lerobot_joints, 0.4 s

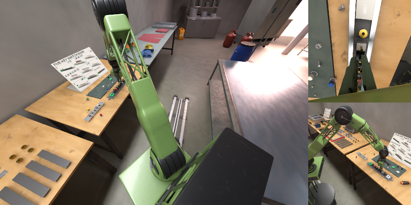R joints 13 42 99 0 39 27, 865 -184 43, 0 0 -100, -64 -76 0, 11. Torso joints 556. Base. Camera -1 141 676, 50 -46 -74, -68 -74 0
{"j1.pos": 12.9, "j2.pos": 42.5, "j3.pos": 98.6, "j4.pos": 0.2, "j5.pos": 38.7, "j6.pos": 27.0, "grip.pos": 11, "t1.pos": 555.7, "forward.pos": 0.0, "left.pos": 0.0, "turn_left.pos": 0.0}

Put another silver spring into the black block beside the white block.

{"j1.pos": 13.0, "j2.pos": 43.4, "j3.pos": 99.0, "j4.pos": 0.5, "j5.pos": 37.2, "j6.pos": 26.7, "grip.pos": 8, "t1.pos": 555.7, "forward.pos": 0.0, "left.pos": 0.0, "turn_left.pos": 0.0}
